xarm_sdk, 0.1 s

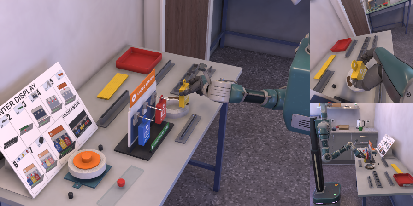R 523 -257 913, 83 -4 -56, -4 -100 2, 53, tips 16 12 124, 24 79 125, 7 80 125, -10 42 56, -22 42 51. Base. Camera -11 1247 1893, 34 -76 -55, -91 -41 0
arm.set_servo_cartesian([523.1, -256.9, 912.6, 178.0, -56.2, -0.3])
arm.set_gripper_position(465)
arm.move_thumb(15.6, 11.9, 124.2)
arm.move_index(23.8, 79.3, 125.4)
arm.move_middle(6.5, 79.6, 124.9)
arm.move_ring(-9.7, 42.2, 55.9)
arm.move_little(-22.0, 41.8, 51.0)
base.move(0.0, 0.0, 0.0)

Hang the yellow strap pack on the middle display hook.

arm.set_servo_cartesian([504.1, -207.6, 914.0, 178.3, -56.4, -0.8])
arm.set_gripper_position(333)
arm.move_thumb(16.8, 26.9, 122.3)
arm.move_index(23.0, 71.1, 124.5)
arm.move_middle(6.4, 72.3, 123.4)
arm.move_ring(-9.8, 42.0, 56.0)
arm.move_little(-21.5, 41.3, 51.8)
base.move(0.1, -0.2, 0.0)
